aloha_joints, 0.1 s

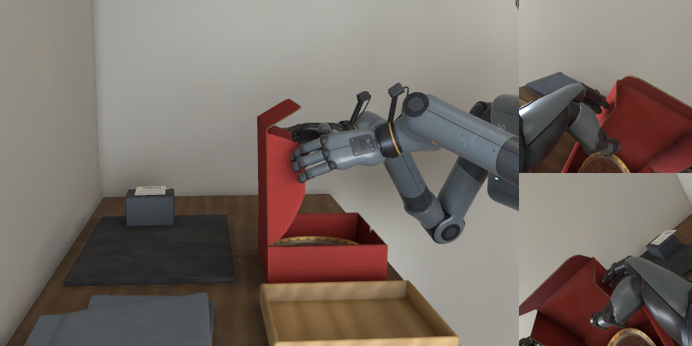R joints 8 23 -10 140 14 -58 100, 561 -138 247, 54 82 -17, 84 -55 0, 62, tips 16 7 123, 27 84 124, 6 87 125, -16 86 121. L joints 37 71 -19 120 -123 48 -76, 583 91 245, 37 -81 -44, -91 -42 0, 63, tips 17 -7 124, 27 -86 125, 6 -86 125, -16 -86 121. Torso joints 526. Base. Camera 915 1430 454, -16 -97 -17, -99 17 0
[0.653, 1.234, -0.330, 2.089, -2.146, 0.836, -1.330, 0.65, 0.017, -0.007, 0.124, 0.027, -0.086, 0.125, 0.006, -0.086, 0.125, -0.016, -0.086, 0.121, 0.143, 0.405, -0.174, 2.442, 0.238, -1.013, 1.743, 0.64, 0.016, 0.007, 0.123, 0.027, 0.084, 0.124, 0.006, 0.087, 0.125, -0.016, 0.086, 0.121, 0.526, 0.000, 0.000, 0.000]

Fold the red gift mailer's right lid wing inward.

[0.635, 1.257, -0.319, 2.080, -2.093, 0.802, -1.376, 0.64, 0.017, -0.007, 0.124, 0.027, -0.083, 0.125, 0.006, -0.087, 0.125, -0.016, -0.087, 0.121, 0.125, 0.511, -0.046, 2.422, 0.537, -0.950, 1.628, 0.61, 0.017, 0.009, 0.123, 0.026, 0.083, 0.125, 0.006, 0.084, 0.125, -0.016, 0.086, 0.121, 0.526, 0.000, 0.000, 0.000]
